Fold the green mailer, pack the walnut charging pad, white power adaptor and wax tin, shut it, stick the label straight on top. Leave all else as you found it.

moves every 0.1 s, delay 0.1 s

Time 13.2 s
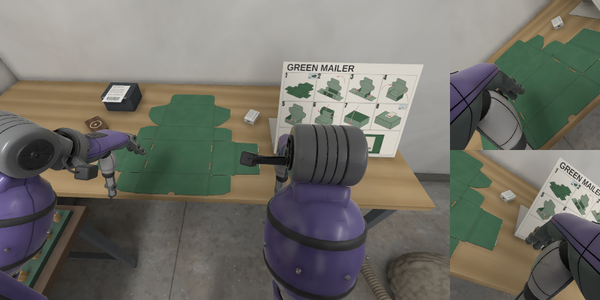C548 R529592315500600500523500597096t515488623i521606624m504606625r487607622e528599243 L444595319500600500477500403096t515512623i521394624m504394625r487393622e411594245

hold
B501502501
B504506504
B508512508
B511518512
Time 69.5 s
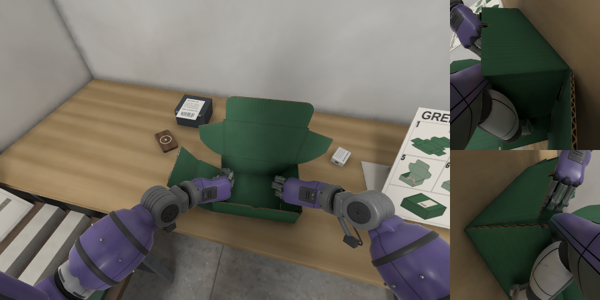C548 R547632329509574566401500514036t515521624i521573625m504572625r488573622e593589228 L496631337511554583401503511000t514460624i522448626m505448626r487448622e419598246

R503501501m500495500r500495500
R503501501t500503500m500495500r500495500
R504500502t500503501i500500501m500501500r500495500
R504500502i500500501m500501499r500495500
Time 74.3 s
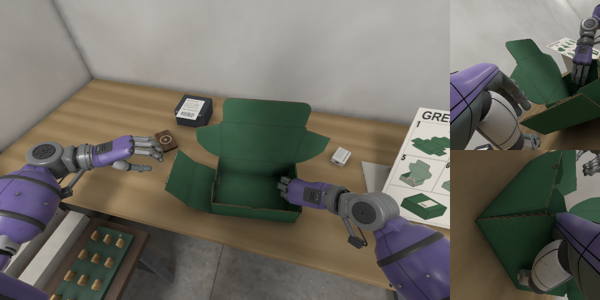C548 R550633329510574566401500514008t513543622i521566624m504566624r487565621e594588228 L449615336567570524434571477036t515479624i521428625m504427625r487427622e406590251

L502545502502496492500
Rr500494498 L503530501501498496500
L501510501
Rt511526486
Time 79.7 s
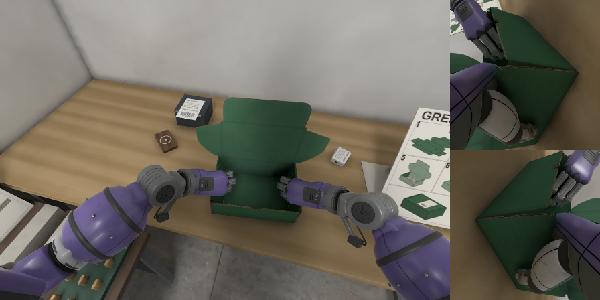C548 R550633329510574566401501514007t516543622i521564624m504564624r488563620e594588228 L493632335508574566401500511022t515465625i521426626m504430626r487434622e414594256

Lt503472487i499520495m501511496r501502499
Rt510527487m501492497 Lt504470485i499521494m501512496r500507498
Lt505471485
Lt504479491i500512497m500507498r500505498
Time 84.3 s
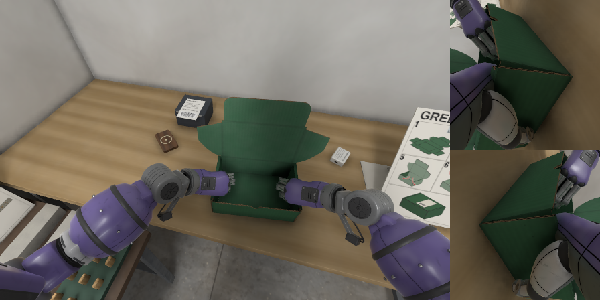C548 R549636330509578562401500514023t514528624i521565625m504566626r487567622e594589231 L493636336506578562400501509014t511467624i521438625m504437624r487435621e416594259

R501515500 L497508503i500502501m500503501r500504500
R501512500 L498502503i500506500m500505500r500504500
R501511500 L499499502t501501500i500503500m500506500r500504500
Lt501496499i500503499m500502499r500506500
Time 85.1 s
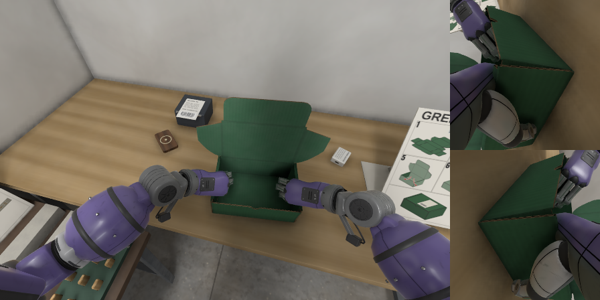C548 R549635330508576564401500512023t515528624i521566625m504566626r487567622e594588230 L493634336507575566401500511005t515463623i520444624m504443624r488443622e415594257

L499505501i500506498
L499509501
L498512501
L497514500r500503499
L497516500i500507498
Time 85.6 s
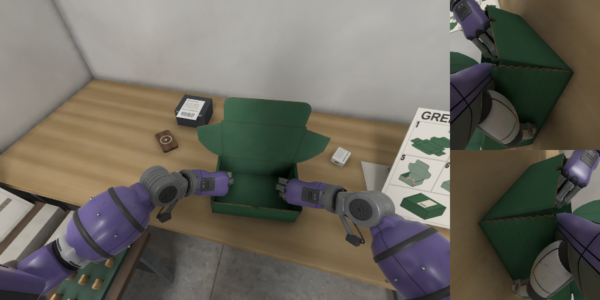C548 R549635330508576564401500512023t515528624i521566625m504566626r487567622e594588230 L493634336507575566401500510005t515463623i521444624m504443624r488444622e415594257

L497517501
L496519501
L496520500i499506498
L496520500
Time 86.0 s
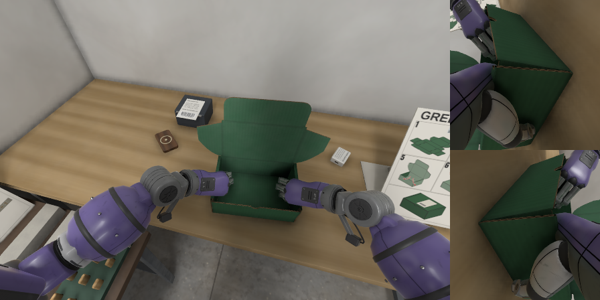C548 R549636330508576564401500513023t515528624i521566625m504566626r487567622e594588230 L493635337507575566400501510005t513464623i521444624m504443624r488444622e415594258

L496521500
hold
hold
hold
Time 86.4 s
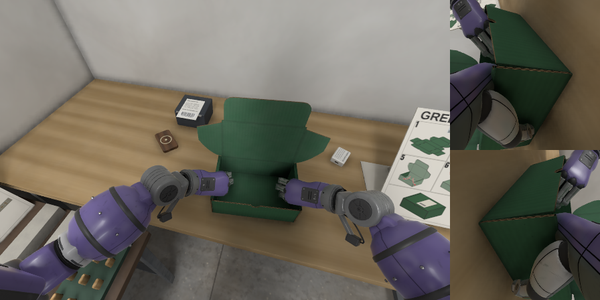C548 R549635330508576564401500513023t515528624i521566625m504566626r487567622e594588231 L493635337507576565400501510005t512463623i520444624m504443624r488443622e415594258

hold
hold
R502514500 Lt502492498i500504499r500502499
R502515500 L495521501t500499500i500501500m500501500r500501500
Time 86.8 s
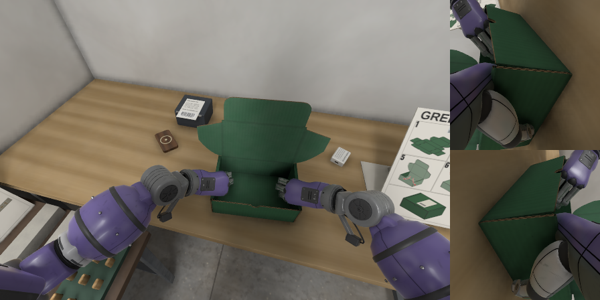C548 R549635330508576564401500513023t515528624i521566625m504566626r487567622e594588231 L493635337507576565400501510005t512464623i520444624m504443624r487443622e415594258

R502516500 Lt500501500i500499500m500499500r500499500
R503518500 L495521501t500501500i500498500m500498500r500498500
R503519500 L495521501t501501500i500497500m500497500r500497500
R503520499 L495522501t501502500i500497500m500497500r500497500
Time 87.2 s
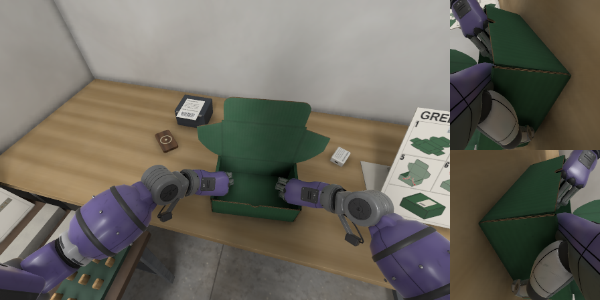C548 R549636330508577564401500513023t515528624i521566625m504566626r487567622e593589231 L493636337506577564400501509010t512466623i520442625m504441624r487441622e416594259

R504521499 Lt502506500i500494500m500494500r500492500
R504522500 L494523501i500494501m500495501
Lt502504500m500496501
Lt501502501i501497500
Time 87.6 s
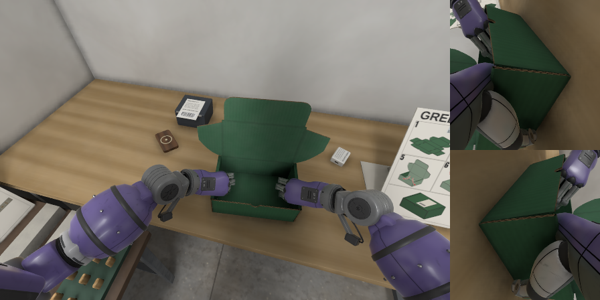C548 R549636330509578563401500514023t515528624i521566625m504566626r487567622e593589232 L493636337506578563400501509021t514472623i520435625m504435625r487434622e416594259

L495522502t501501501
hold
R503520500t500497500i500503500m500503499r500503500 L495520502t501503500i500497500m500496500r500497500
R503511500t500491500i500509500m500509499r500508500 L495512502t501508500i500492500m500491500r500492500
R502500500t500486500i500514500m500514500r500512500 L496501502t500513500i500487500m500486500r500489500e494498493
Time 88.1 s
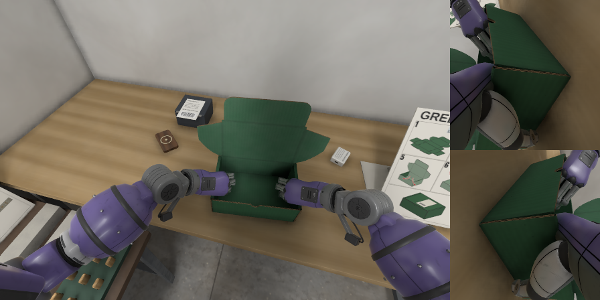C548 R549636330509578562401500514027t515526624i521568625m504568625r487569622e594588231 L493636336506578562400500509027t515474624i521432625m504432625r487431622e416594259

R500488500505498500500t500488500i500512500m500512500r500512500 L498488502505503499500t500512500i500488500m500488500r500488500e493497496
R499474500503498501500 L499475502503503498500
R499461498497499502500m500502500 L498462500497502499500
R503456496491499502500 L495456498491501500500
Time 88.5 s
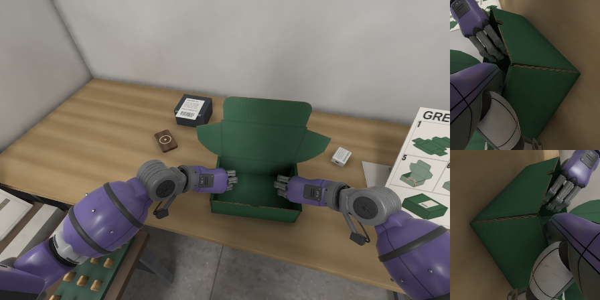C548 R549627329508577563401500512053t515513624i521581625m504581625r487582622e597585230 L492628336507577563401500511053t515487624i521419625m503419625r487419622e413592260

R511458495487500504500 L488457499486500500500
R520465495484500505500 L479465499483500500500
R530472493483500506500 L468472500482500499500e482479515
R535479492484500507500 L464479501483500498500
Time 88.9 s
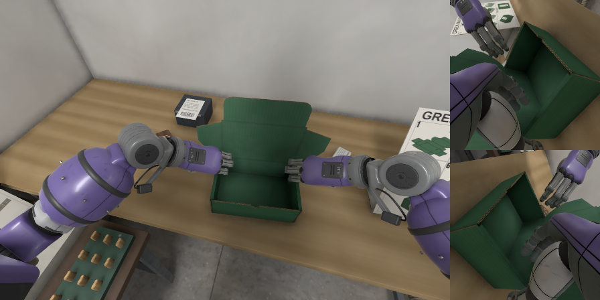C548 R555610326503589546401497512054t515512624i521581625m504581625r487582622e604576236 L486610334508589545401503511054t515488624i521419625m504418625r487418622e406583269

R523489494490500505500 L476488501489500498500
R508497498
L498502500
R500502500
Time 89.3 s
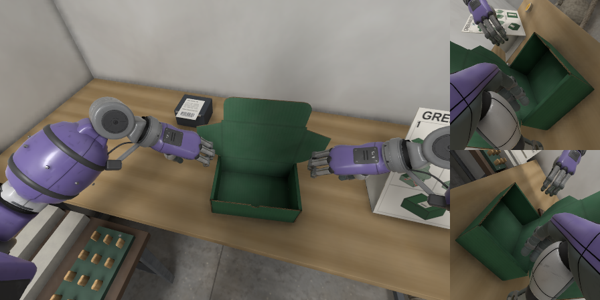C548 R563605324498594535401493513054t515512624i521581625m504581625r487582622e606573237 L478606334510594534401507511054t515488624i521419625m504418625r487418622e403580270

hold
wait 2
R499503499 L500502499
hold
L500502499
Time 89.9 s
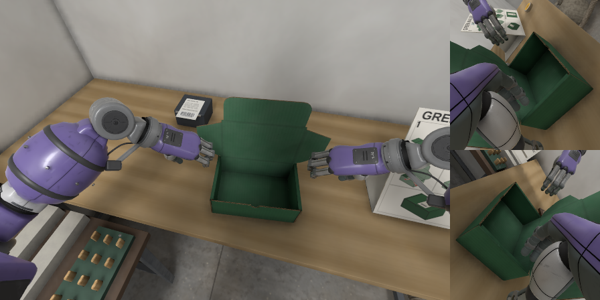C548 R563606323499594535401494513054t515512624i521581625m504581625r487582622e606573237 L477606334510594534401506511054t515488624i521419625m504418625r487418622e403580270

hold
R500502500
R500501500 L500500500
R500499500e500505501 L500499500e500503502
Re501508503 Le499507504
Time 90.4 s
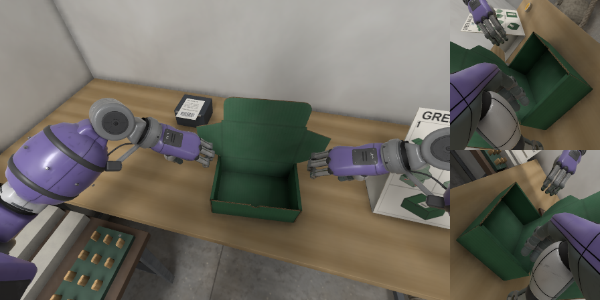C548 R563605323499594535401494513054t515512624i521581625m504581625r487582622e606573237 L477606334510594534401506511054t515488624i521419625m504418625r487418622e403580270

Re504511504 Le498510506
Re506512505 Le497512508
Re506514505 Le498514509
Re505514506 Le498514509
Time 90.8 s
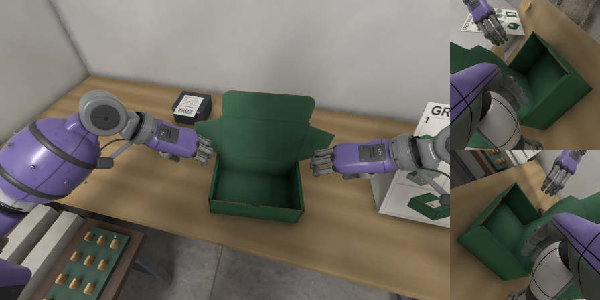C548 R562598320499594535401494513054t515512624i521581625m504581625r487582622e607571235 L477598331510594534401506511054t515488624i521419625m504418625r487418622e401578270

R500500500e504514506 L500500500e498514509
R500501500e504513505 Le499512508
Re503510505 L500501500e499510507
R500501500 Le500507505
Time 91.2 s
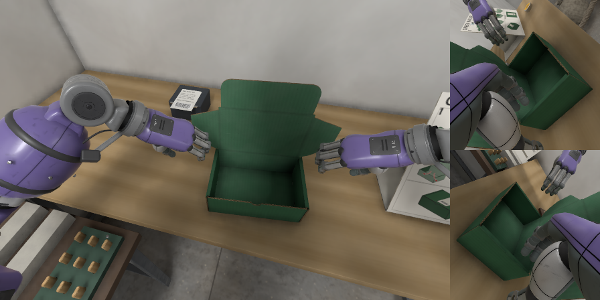C548 R562590318499594535401494513054t515512624i521581625m504581625r487582622e608569235 L476591328510594534401506511054t515488624i521419625m504418625r487418622e400575270

hold
hold
hold
hold
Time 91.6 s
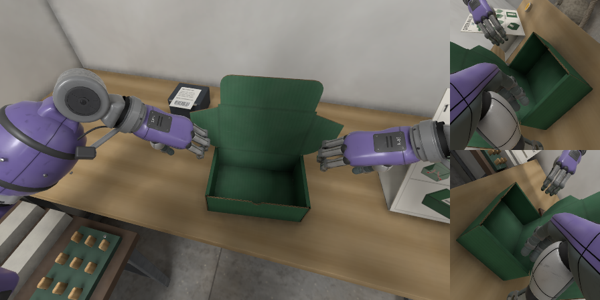C548 R562589317499594535401494513054t515512624i521581625m504581625r487582622e609569235 L476589328510594534401506511054t515488624i521419625m504418625r487418622e400575271

hold
R508502499499508501500m500501500 L479503504498494500500t500501500i500499500
R516504498498515502500t500494500i500506500m500507500r500506500 L458505509496487500500t500506500i500494500m500494500r500494500
R518504497498517503500t500488500i500512500m500512500r500512500 L455504515496486500500t500512500i500488500m500488500r500488500
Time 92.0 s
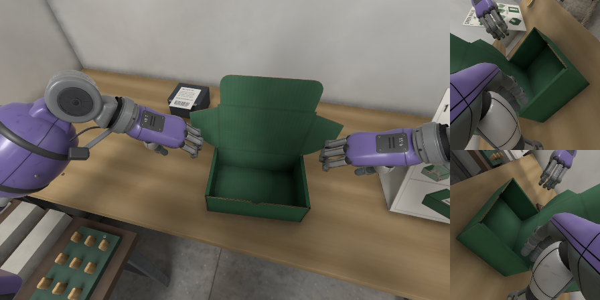C548 R565590317501594534403492524057t515511624i521583625m504583625r487584622e610568232 L467590329507595532400507501057t515489624i521417625m503417625r487416622e395572266

R519504498498518503500t500484500i500515500m500515500r500515500 L460503523496486500500t500511500i500489500m501489500r500489500
R519503499498517503500i500511500 L470503533496486501500t500507500
R520502499498517503500 L476503542496485501500
R519501499499517503500 L482503547496485500500
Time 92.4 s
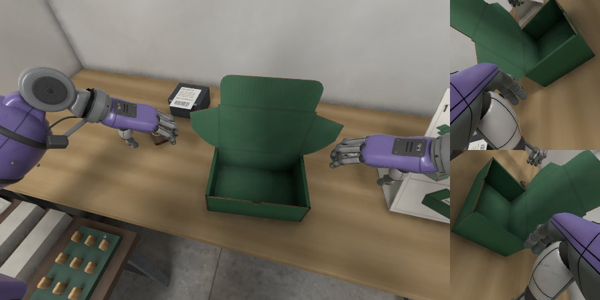C548 R573591316505595530413489549088t515495624i521598625m504598625r487598622e612567224 L452592343500596527402506480079t515500624i521406625m504406625r487406622e393569268

R519500499499518503500 L485505550496485500500
R518500501498518503500 L486509551496485501500
R516500504498517503500 L487513550496486501500
R512500509498517503500 L487518549497486500500
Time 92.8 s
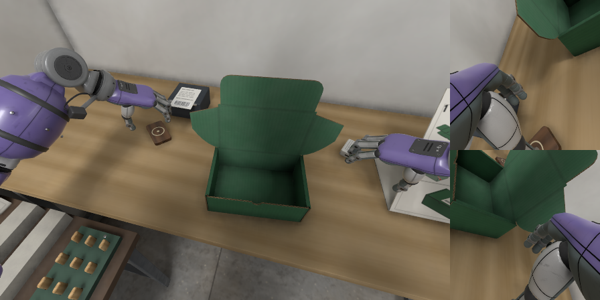C548 R581591317508596526430487570088t515495624i521599625m504598625r487598622e613566220 L445595364495598519409504459080t515501625i521406625m504406625r487406622e402569281

R510500513499517503500 L488519545497486501500
R508501516499517503500 L493513528499491501500
R507502518498518503500
R506501519498517503500
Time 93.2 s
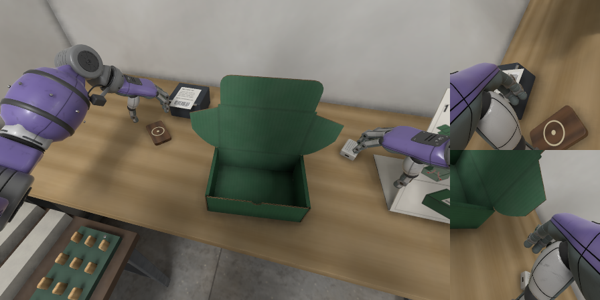C548 R585592323509597521451486586088t515495624i521599625m504598625r487598622e611569224 L442601376493599515415502447080t515501625i521406625m504406625r487406622e409568288

R506500519499517502500
R506501519499518502500
R506502519498518503500
R507501519498517503500
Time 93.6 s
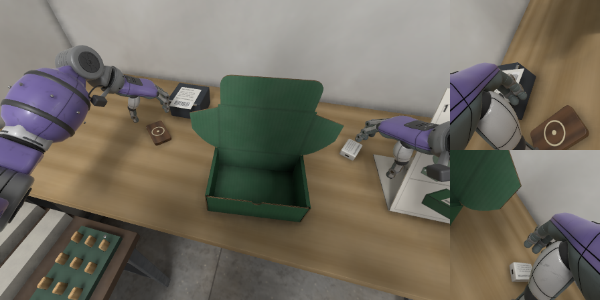C548 R588592331510598516477487596088t515495624i521599625m504598625r487598622e607572233 L442601376493598516415502447080t515501625i521406625m504406625r487406622e409568288

R506501519499517503500
R506501519499517502500
R507502519499517502500
R507503519498518503500
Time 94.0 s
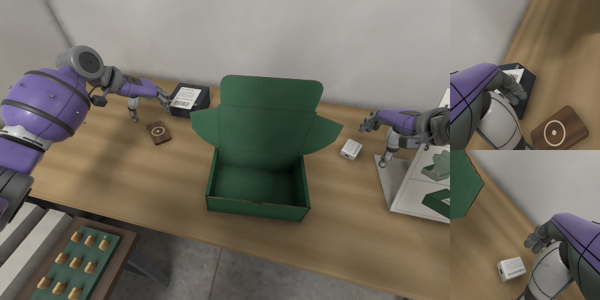C548 R591593340509599511503489599088t515495624i521599625m504598625r487598622e601574242 L442601376493598516415502447080t515501625i521406625m504406625r487406622e409568288

R506504518498517503500
R506505518499517502500
R506507518499518502500
R507507517498518503500
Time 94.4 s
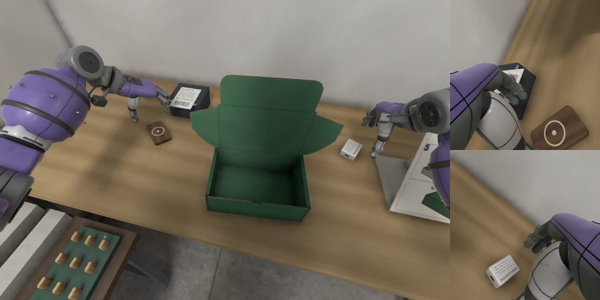C548 R593595347507600506529492595088t515495624i521599625m504598625r487598622e595575252 L442601376493598516415502447080t515501625i521406625m504406625r487406622e409568288

R507507517499517503500
R507508518499517503500
R506508518498517503500
R506508517498517502500
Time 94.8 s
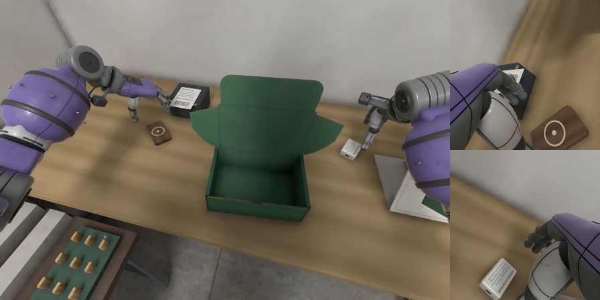C548 R596598355502600502553497584088t515495624i521599625m504598625r487598622e588573262 L442601376493598516415502447080t515501625i521406625m504406625r487406622e409568288

R506507516499516502500
R504504510500510501500
R501501503
hold
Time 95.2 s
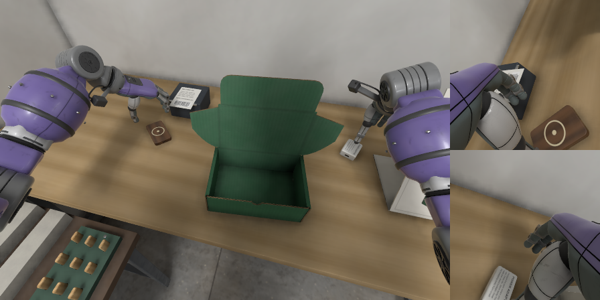C548 R597600359501600500566499575088t515495624i521599625m504598625r487598622e584571267 L442601376493598516415502447080t515501625i521406625m504406625r487406622e409568288

R500500500500500500500
hold
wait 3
R500499500 L500499501
R500498500 L500498501
